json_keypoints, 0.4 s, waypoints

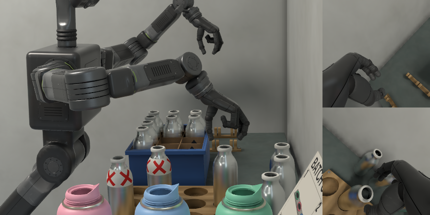R 519 -242 993, 0 0 -100, 99 13 0, 63, tips 15 8 124, 23 86 125, 7 86 125, -10 40 66, -22 39 59. L 450 441 1153, 0 0 -100, -97 26 0, 26, tips 15 -27 124, 21 -68 126, 4 -67 125, -9 -33 67, -20 -33 62. Base. Camera 550 -1673 1384, -14 97 -21, 99 13 -5
{"right": {"points": [519.3, -242.5, 1113.2, 478.3, -247.5, 993.1, 560.6, -236.5, 993.2], "thumb": [14.9, 7.6, 124.2], "index": [23.4, 85.6, 125.0], "middle": [6.5, 85.8, 125.2], "ring": [-10.0, 40.3, 65.9], "little": [-21.7, 39.0, 59.4]}, "left": {"points": [449.2, 441.0, 1273.4, 427.6, 446.7, 1153.3, 471.7, 434.7, 1153.5], "thumb": [15.0, -26.7, 124.1], "index": [20.8, -67.5, 125.6], "middle": [4.3, -67.1, 124.9], "ring": [-9.0, -32.7, 66.9], "little": [-19.8, -33.4, 62.2]}, "base": [0.0, 0.0, 0.000]}

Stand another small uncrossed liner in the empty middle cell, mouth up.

{"right": {"points": [518.4, -240.9, 1079.1, 483.0, -245.2, 959.0, 554.2, -235.6, 959.1], "thumb": [14.9, 13.6, 124.2], "index": [23.4, 79.6, 125.0], "middle": [6.5, 80.8, 125.2], "ring": [-10.0, 40.4, 66.0], "little": [-21.5, 38.9, 59.4]}, "left": {"points": [449.9, 441.1, 1273.3, 427.7, 447.0, 1153.4, 471.3, 435.0, 1153.3], "thumb": [15.7, -27.5, 123.6], "index": [20.8, -67.7, 125.6], "middle": [4.4, -66.4, 124.2], "ring": [-9.5, -33.0, 67.5], "little": [-19.9, -33.8, 62.6]}, "base": [-0.3, 0.2, 0.000]}
